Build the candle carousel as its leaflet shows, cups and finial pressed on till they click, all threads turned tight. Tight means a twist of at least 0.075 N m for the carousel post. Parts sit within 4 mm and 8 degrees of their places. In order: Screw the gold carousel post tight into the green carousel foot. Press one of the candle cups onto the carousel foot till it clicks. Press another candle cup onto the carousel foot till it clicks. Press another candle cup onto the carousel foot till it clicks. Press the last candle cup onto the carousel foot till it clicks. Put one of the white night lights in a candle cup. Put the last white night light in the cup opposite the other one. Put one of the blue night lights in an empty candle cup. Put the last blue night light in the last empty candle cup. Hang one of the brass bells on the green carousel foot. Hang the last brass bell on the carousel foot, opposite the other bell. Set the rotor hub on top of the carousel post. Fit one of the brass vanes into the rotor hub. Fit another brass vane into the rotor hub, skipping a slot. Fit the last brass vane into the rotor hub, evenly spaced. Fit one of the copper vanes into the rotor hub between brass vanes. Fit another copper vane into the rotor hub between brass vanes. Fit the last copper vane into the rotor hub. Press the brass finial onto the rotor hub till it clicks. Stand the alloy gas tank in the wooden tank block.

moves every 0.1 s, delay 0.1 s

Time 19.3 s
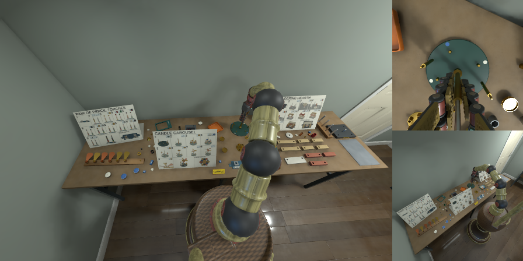C552 R599704436499600502588500548010e569585347

hold
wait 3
R500497498500523500500
R500497498499546500500
R500497498499556500500
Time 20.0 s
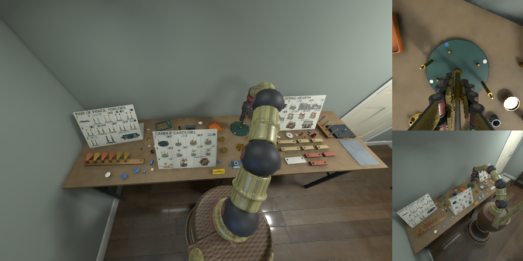C552 R599704436500600502592500538010e569585347

R499497497500557501500
R499497497500557501500
R498497498500557501500
R498497498499557501500
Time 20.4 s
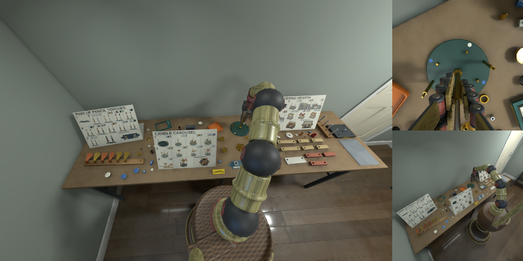C552 R599704436500600502591501459010e568585347

R497497498500557501500
R497497498500557501500
R497497499500557501500
R497497499500557501500
